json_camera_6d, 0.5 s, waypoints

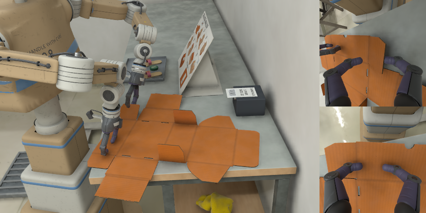R -181 149 1233, -12 85 52, 26 -48 84, 43, tips 0 -31 130, 0 29 129. L -123 6 1402, -23 97 7, 17 -3 98, 45, tips 0 31 130, 0 -30 131. Base. Camera 726, -8 -86 -49
{"right": {"position": [-0.181, 0.149, 1.233], "rotation": [-0.959, -0.233, 0.160, 0.257, -0.478, 0.840], "gripper": 0.043, "thumb": [0.000, -0.031, 0.130], "index": [0.000, 0.029, 0.129]}, "left": {"position": [-0.123, 0.006, 1.402], "rotation": [-0.957, -0.240, 0.160, 0.172, -0.027, 0.985], "gripper": 0.045, "thumb": [0.000, 0.031, 0.130], "index": [0.000, -0.030, 0.131]}, "base": [0.000, 0.000, 0.000]}

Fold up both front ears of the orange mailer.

{"right": {"position": [-0.180, 0.158, 1.236], "rotation": [-0.958, -0.237, 0.162, 0.259, -0.466, 0.846], "gripper": 0.063, "thumb": [0.000, -0.032, 0.130], "index": [0.000, 0.048, 0.138]}, "left": {"position": [-0.138, 0.006, 1.338], "rotation": [-0.958, -0.239, 0.161, 0.107, 0.225, 0.968], "gripper": 0.045, "thumb": [0.000, 0.031, 0.129], "index": [0.000, -0.030, 0.131]}, "base": [0.000, 0.000, 0.000]}
